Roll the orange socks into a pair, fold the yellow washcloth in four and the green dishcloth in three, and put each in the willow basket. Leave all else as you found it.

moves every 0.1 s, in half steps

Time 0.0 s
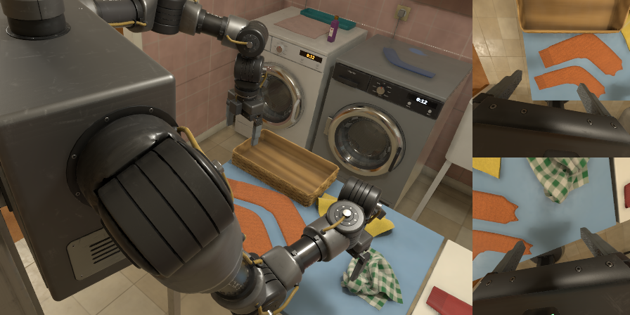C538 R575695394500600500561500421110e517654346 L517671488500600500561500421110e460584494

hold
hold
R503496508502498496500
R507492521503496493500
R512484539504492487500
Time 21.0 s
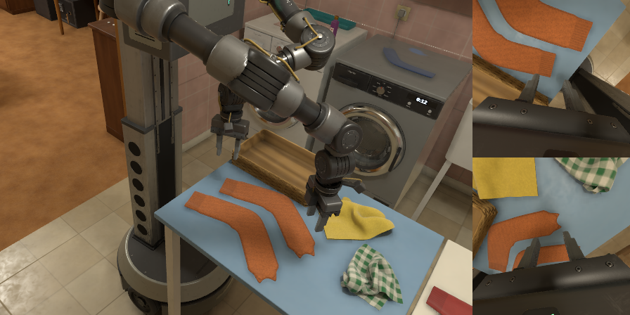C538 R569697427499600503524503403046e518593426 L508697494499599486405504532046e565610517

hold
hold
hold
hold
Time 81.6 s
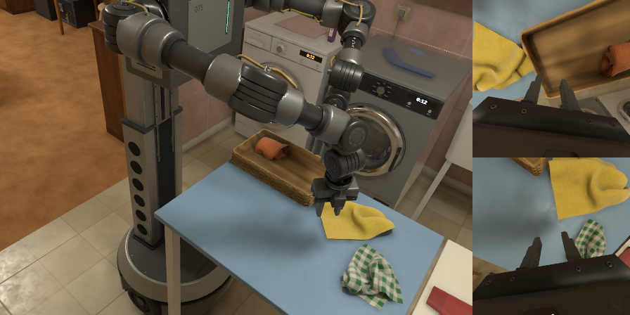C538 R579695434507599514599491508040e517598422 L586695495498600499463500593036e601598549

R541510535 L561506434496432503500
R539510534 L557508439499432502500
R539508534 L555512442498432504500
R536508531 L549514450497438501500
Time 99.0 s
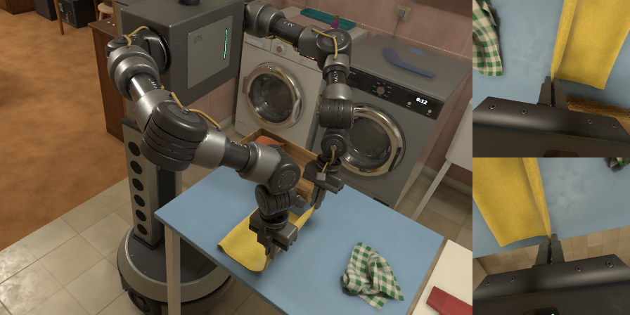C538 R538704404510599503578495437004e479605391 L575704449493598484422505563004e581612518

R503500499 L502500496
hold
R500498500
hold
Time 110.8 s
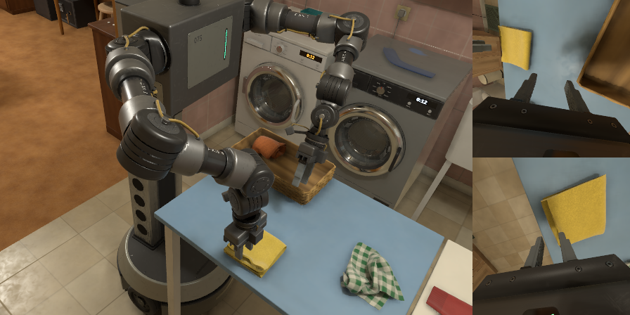C538 R521709409505600505572493569030e470607387 L562698464477590463557543570056e598607542

R522464477499576506500 L447518430
R530468470500576504500 L446524429
R539472470499576506500e531484513 L446532432
R551474469497576505500 L449538435
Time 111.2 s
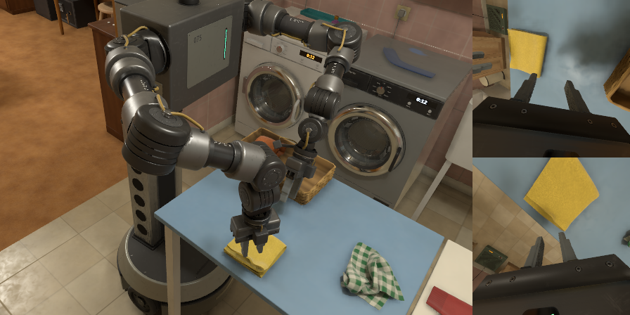C538 R526703404503600503596496526030e473605388 L552702451477590463557543570056e589611528

R560478469497576505500 L451544436
R572484466498578504500 L449548435
R574492467498572504500 L454550440
R553496479499548502500 L468534460
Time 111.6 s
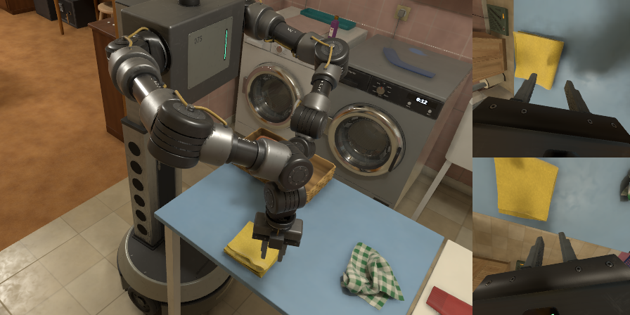C538 R539700398501600501597499477030e483605393 L543711439477590463557543570056e579620517

R524498492499522502500 L486516482
hold
hold
hold
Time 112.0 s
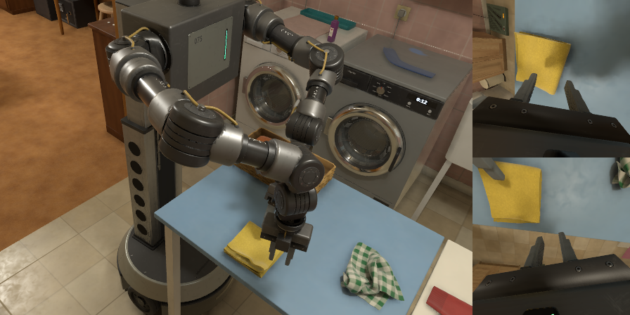C538 R542700397500600500595500468030e486606394 L541713437477590463557543570056e576622514

hold
hold
R500500496 L501500498
hold
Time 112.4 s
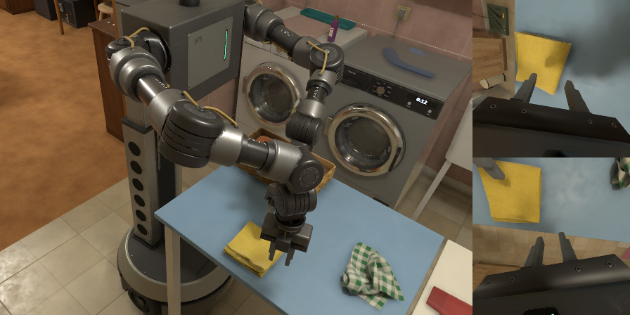C538 R542700396500600500595500468030e486606394 L541713436477590463557543570056e576622514

R499500497
hold
hold
L500500500
L498508499
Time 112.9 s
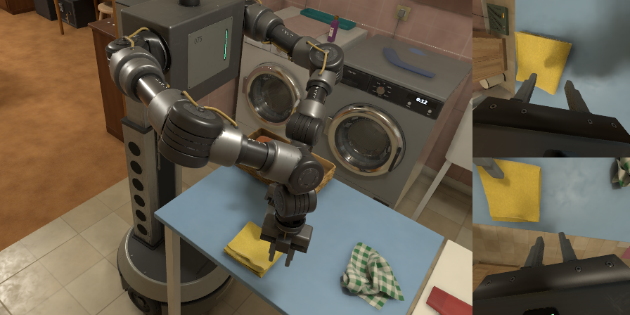C538 R542700396500600500595500468030e486606394 L541713436477590463557543570056e576622514

L494528499500496500500
L492546498e487530496
L494552499500496500500e484534492
L496542498
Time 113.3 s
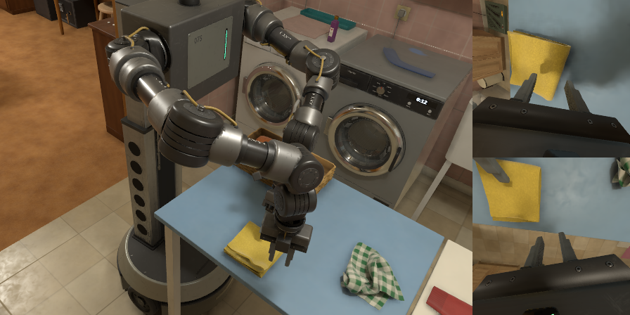C538 R542700396500600500595500468030e486606394 L540720436478590462556543571056e574626513

L495524496
L493510492500500500484
L492502489
L490504488500500500468
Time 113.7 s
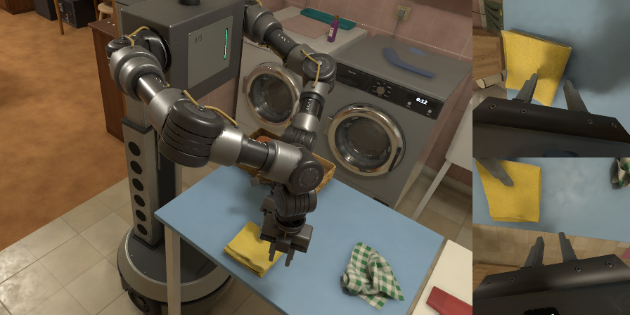C538 R542700396500600500595500468030e486606394 L539723434478590462556543571045e572629512

L491506487
L491508487500500500490
L489510486500500500490
L488510488500500500490
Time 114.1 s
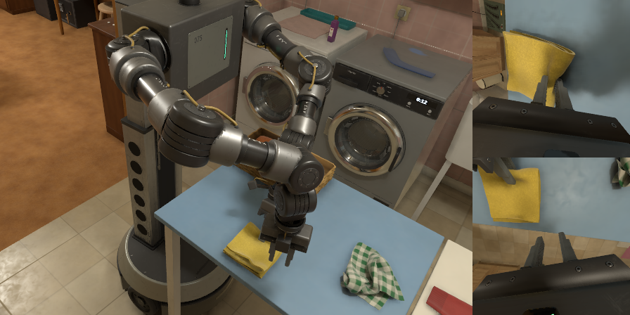C538 R542700396500600500595500468030e486606394 L537724432478590462556543571016e568630510

L493508492500500500492
L497506496500500500496
hold
L498504499500500500495
L498504499500500500495
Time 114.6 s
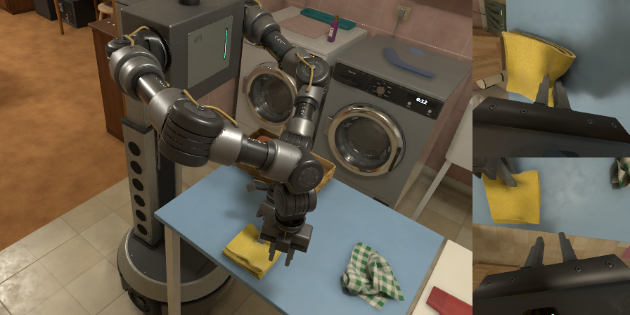C538 R542700396500600500595500468030e486606394 L536725431478590462555544571011e567631509

L498504499500500500495
hold
L497496496
L492474489
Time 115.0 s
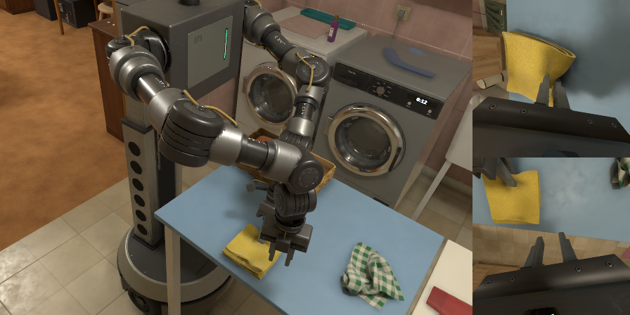C538 R542700396500600500595500468030e486606394 L536724431478590462556544571009e567631509

L488450483
L487434485
L493432492
L498432499
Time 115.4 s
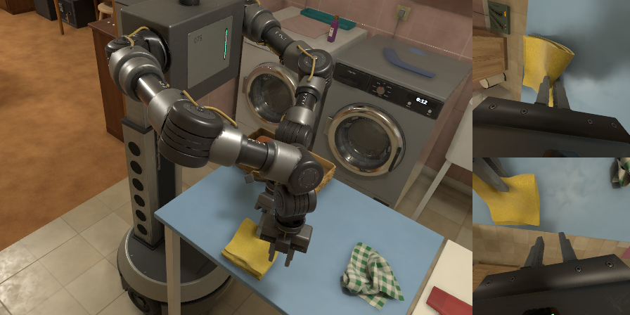C538 R542700396500600500595500468030e486606394 L534713428478590462556543571009e567624508

L505432504503502499500
L510432512507504499500
L515432520509504500500e513434506
L524432534509504500500e524436519
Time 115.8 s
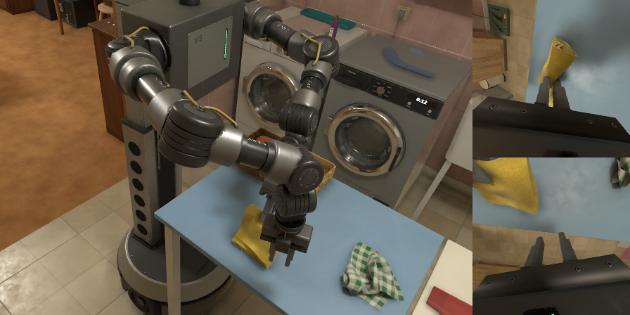C538 R542700396500600500595500468030e486606394 L536700431478591466557540571009e570614509

L531430546507504499500e536434531
L540430555507504499500
L547430563510504498500
L554432573510504498500
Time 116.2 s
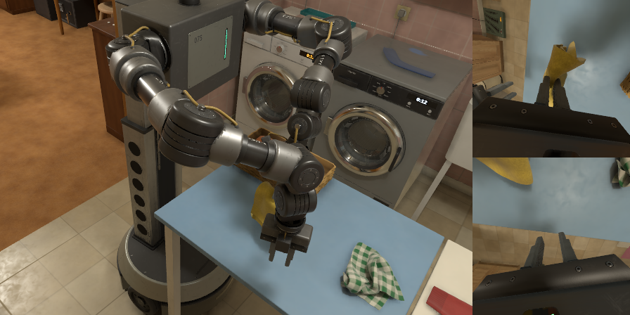C538 R542700396500600500595500468030e486606394 L544687441478593471559536572009e577602515

L547440567509504500500
L528464543
L512486517
hold
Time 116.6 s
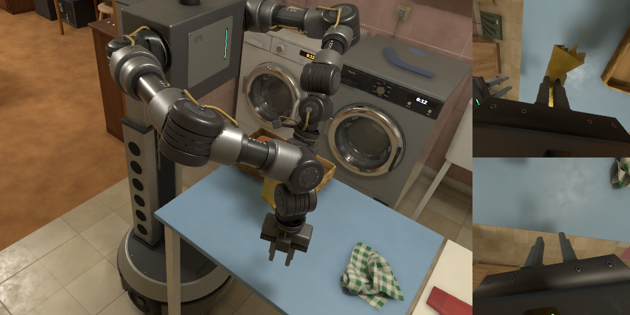C538 R542700396500600500595500468030e486606394 L549681448478594474560534572009e583595523

L499500497
hold
hold
hold
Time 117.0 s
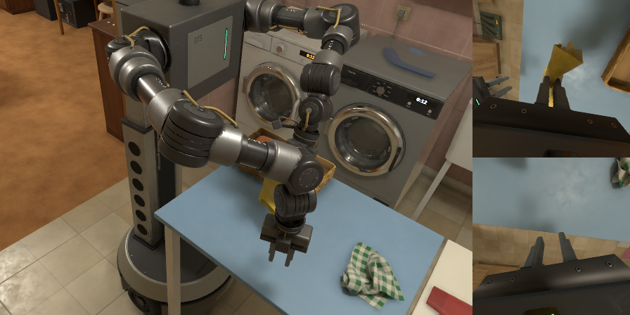C538 R542700396500600500595500468030e486606394 L549681448478594474560534572009e583595522

L498498504
hold
hold
hold
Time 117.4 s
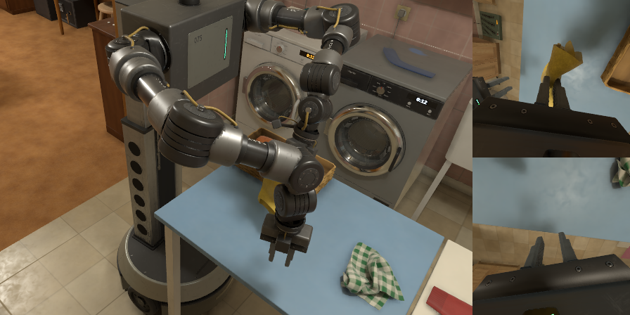C538 R542700396500600500595500468030e486606394 L549681448478594474561534572009e583595523

hold
hold
hold
hold
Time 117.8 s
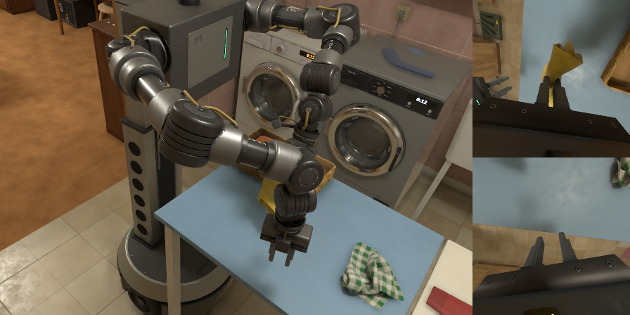C538 R542700396500600500595500468030e486606394 L549681448478594474560534572009e583595523

hold
hold
hold
hold
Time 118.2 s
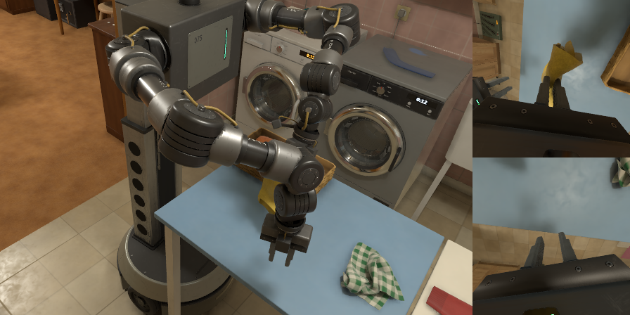C538 R542700396500600500595500468030e486606394 L549681449478594474560534572009e583595523

hold
hold
hold
hold
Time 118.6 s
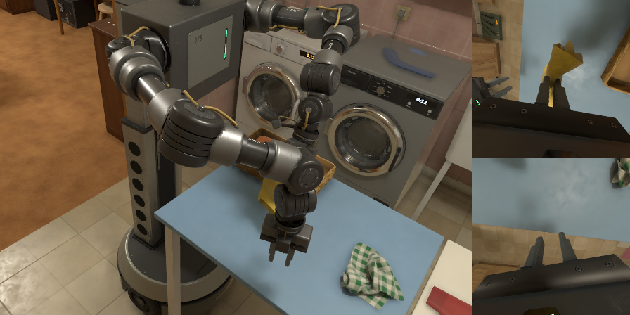C538 R542700396500600500595500468030e486606394 L549681448478594474560534572009e583595523

hold
hold
hold
hold
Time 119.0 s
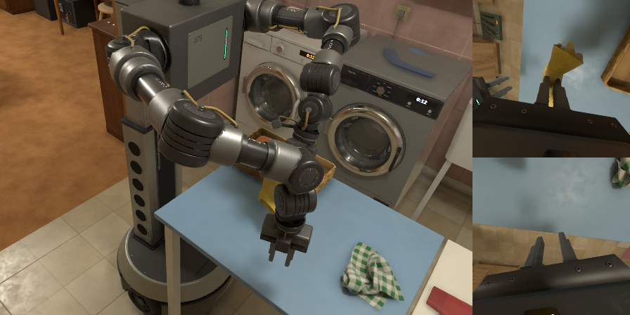C538 R542700396500600500595500468030e486606394 L549681448478594474560534572009e583595523

hold
hold
hold
hold
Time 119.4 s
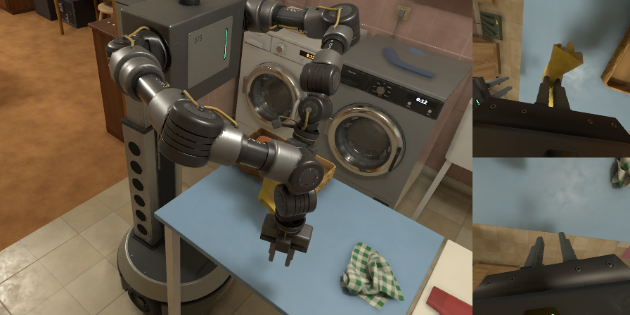C538 R542700396500600500595500468030e486606394 L549681449478594474560534572009e583595523

hold
hold
hold
hold
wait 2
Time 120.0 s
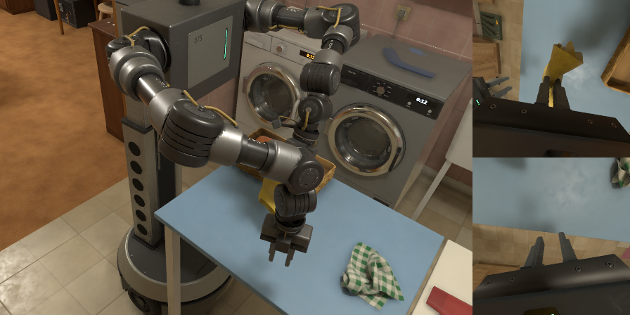C538 R542700396500600500595500468030e486606394 L549681449478594474560534572009e583595523

hold
hold
L489530555501500498500
L479558608504498497500
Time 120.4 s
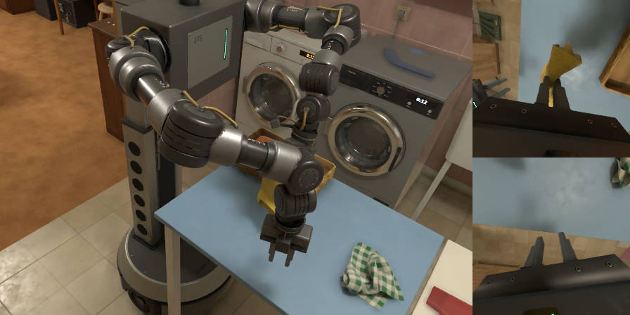C538 R542700396500600500595500468030e486606394 L548684454479594475561533572009e584595524

L482570638504498497500
L497554625504498497500e546522560
L518536604504500497500
L534520585505500498500
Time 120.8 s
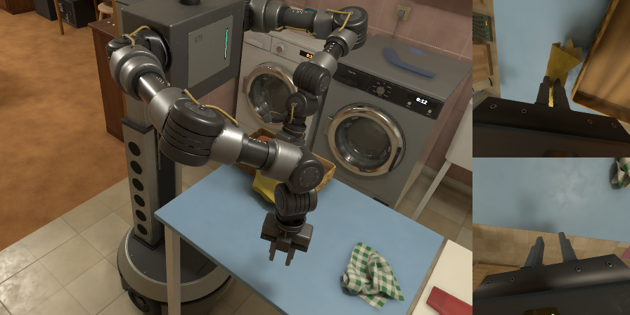C538 R542700396500600500595500468030e486606394 L548693476481595476561531573009e594600536

L552512576505500498500
L560508574505500498500
L562508570504500497500
L557512566e527496569
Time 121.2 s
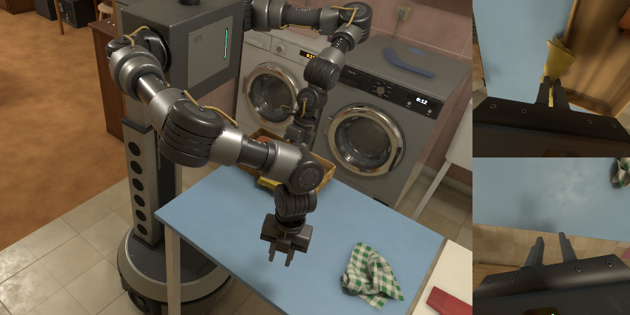C538 R542700396500600500595500468030e486606394 L559695489482596478561528574009e600600549

L551524560
L546536556
R500500500500502500500 L540546551
R504500502501508498500 L535550546503500499500
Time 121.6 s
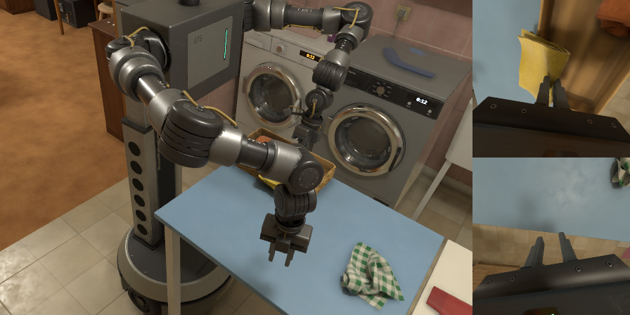C538 R542700396500600500594500467030e486606394 L567702499482596479561528574009e605604561

R514500507503528493500 L529546536
R525500512505552485500 L525540530502500496500
R544500524508566479500 L520534523502500496500
R560500532509572478500 L515530520
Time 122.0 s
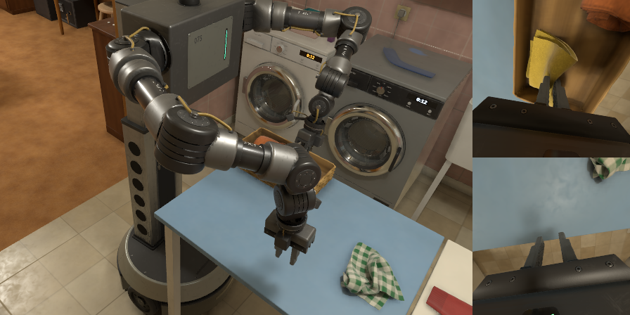C538 R548700399510599502578493438030e484609393 L572709505484597480562526574009e606609566

R576500539510572478500 L515530519503500499500
R580500541510572480508e529522514 L515528519503500499500
R580500541510572480500 L515528519504500497500
R573498538508572479500 L515524519
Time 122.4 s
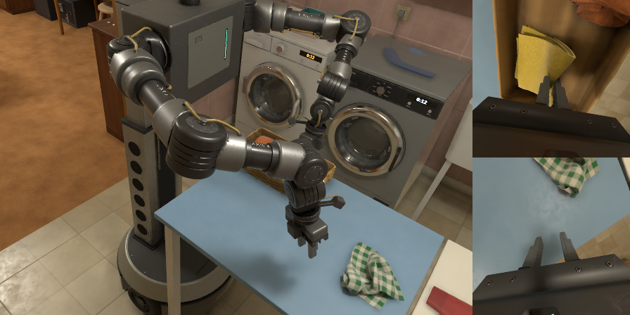C538 R563700406524597500541490409038e488613395 L575715508485597482562524575009e607612568

R566500534508572479500 L515524520
R564500533509572478500 L515522520503498499500e502506510
R564500533509572478500 L516522521504500497500
R564500533508570479500e541522531 L517518519
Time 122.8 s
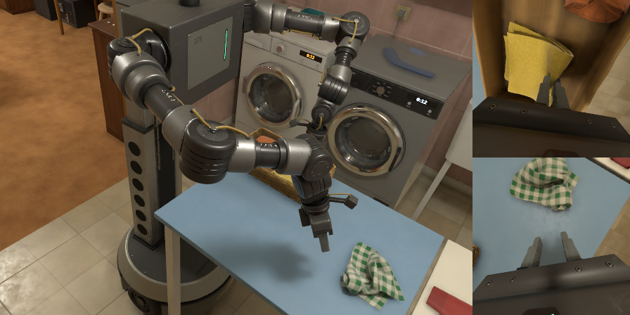C538 R575700412535593491494493400038e494619399 L578719512486598483562522575008e607614569

R564498533508572479500e548518539 L517518519502500496500e503514517
R560498532508568479500 L515516519501500498520e501518516
R540500524507546486500 L509512513e501518516
hold
